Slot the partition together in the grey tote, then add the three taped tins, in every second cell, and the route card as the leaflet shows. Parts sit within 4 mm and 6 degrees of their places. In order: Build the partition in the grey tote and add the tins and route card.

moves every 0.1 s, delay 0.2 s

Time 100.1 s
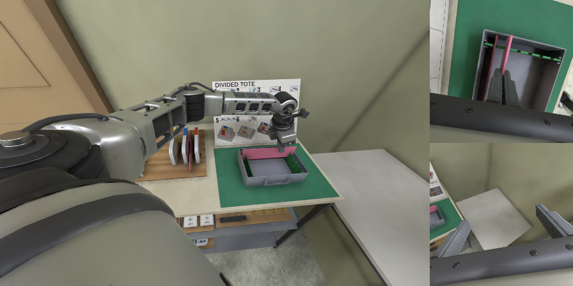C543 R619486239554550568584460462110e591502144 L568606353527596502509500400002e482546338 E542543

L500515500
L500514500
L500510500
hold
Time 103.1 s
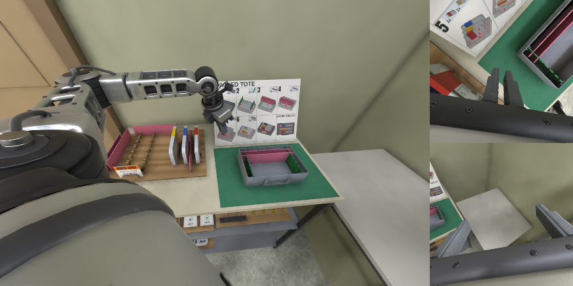C543 R619486239554550568584460462110e591502144 L505587362526594520560500420010e421535332 E542543

L443501509501485499500
L443502509501485500500
L443502509501486500500e474491467
L443503508501486499500e477494466
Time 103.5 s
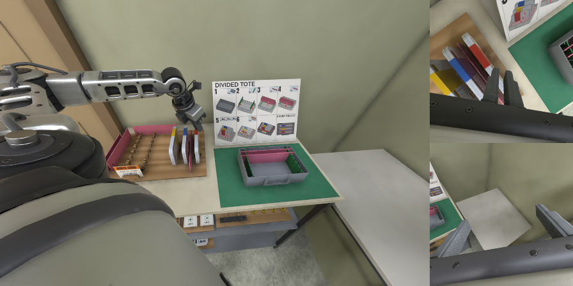C543 R619486239554550568584460462110e591502144 L481588366523594527576500435010e405530318 E542543

L443503508501485499500
L443505508501485500500
L443506508501486500500
L443505509501486500500
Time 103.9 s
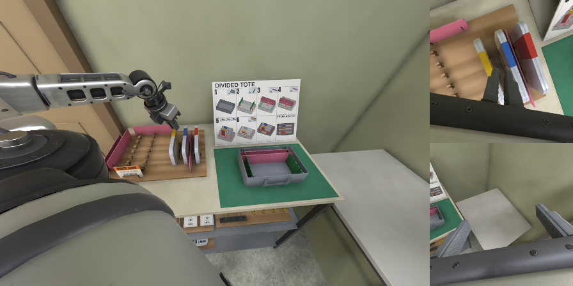C543 R619487239554550568584460462110e591502144 L456589370518593533588500453010e395526303 E542543

L443505509501486500500
L443507508502486500500e494499482
L443508508502485500500
L444508508502485500500
